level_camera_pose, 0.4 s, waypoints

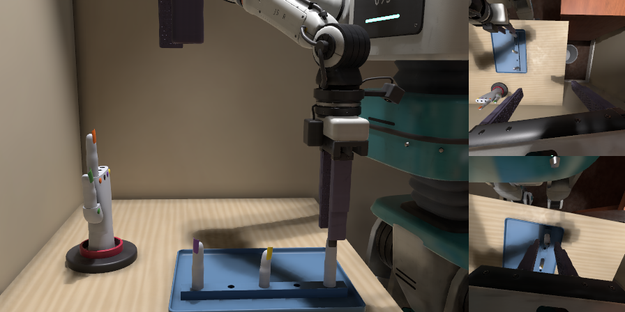R 146 237 662, 0 100 0, 9 0 -100, 39. L -52 -26 450, 0 100 0, 22 0 -97, 128. Base. Camera 351, 0 20 98, 100 -1 0
R537559416500600500509500400039 L487493363500600500522500403128 B500500500

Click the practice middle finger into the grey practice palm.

R537578416500600500508500400039
